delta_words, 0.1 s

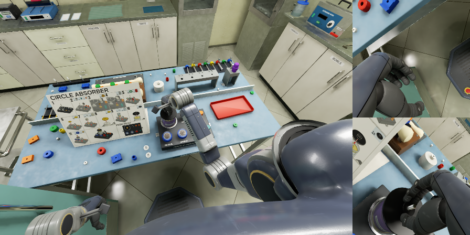R -43 590 431, 0 100 0, -47 0 89, 19, tips 16 29 124, 24 62 126, 6 64 125, -10 40 63, -21 39 57. L -278 645 -30, 15 88 -44, 28 -47 -84, 40, tips 15 -19 124, 21 -74 125, 4 -74 126, -12 -75 122, -27 -77 109. Base. Head -18 56. Camera 739, 0 83 55, 100 0 0

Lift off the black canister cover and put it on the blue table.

R up 4 tipaway 0 close 15t500508498i499495498m500494498r500500497l501501498 L right 0 tipaway 0 open 1t500501500i500501500m500500500r500500500l500500500 B500500500
